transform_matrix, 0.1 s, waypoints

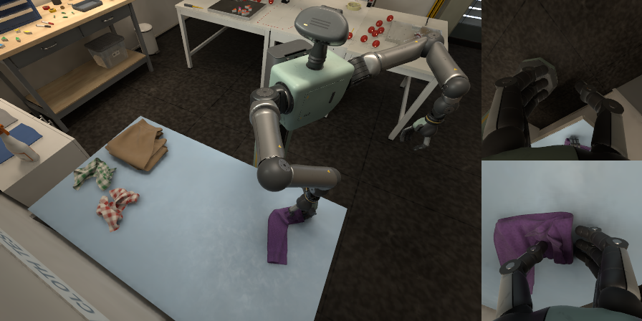R 391 -205 823, -4 -14 -99, 31 94 -15, 45, tips 0 -32 145, 23 30 146, 0 30 146, -23 30 146. L 406 421 994, 0 0 -100, 97 -23 0, 43, tips 0 31 145, 23 -30 146, 0 -30 147, -23 -30 147. Base. Camera 649 -659 1824, -53 29 -80, 48 88 0
right matrix: -0.949 0.312 -0.043 0.391 0.315 0.938 -0.141 -0.205 -0.004 -0.147 -0.989 0.823; gripper: 0.045; thumb: 0.000 -0.032 0.145; index: 0.023 0.030 0.146; middle: 0.000 0.030 0.146; ring: -0.023 0.030 0.146
left matrix: 0.228 0.974 0.002 0.406 0.974 -0.228 -0.001 0.421 0.000 0.002 -1.000 0.994; gripper: 0.043; thumb: 0.000 0.031 0.145; index: 0.023 -0.030 0.146; middle: 0.000 -0.030 0.147; ring: -0.023 -0.030 0.147
base: 0.000 0.000 0.000

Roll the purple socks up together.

right matrix: -0.949 0.313 -0.040 0.390 0.315 0.936 -0.155 -0.205 -0.011 -0.160 -0.987 0.819; gripper: 0.046; middle: 0.000 0.031 0.146
left matrix: 0.228 0.974 0.002 0.406 0.974 -0.228 0.000 0.421 0.000 0.002 -1.000 0.994; gripper: 0.044; thumb: 0.000 0.032 0.144; middle: 0.000 -0.030 0.146; ring: -0.023 -0.029 0.146
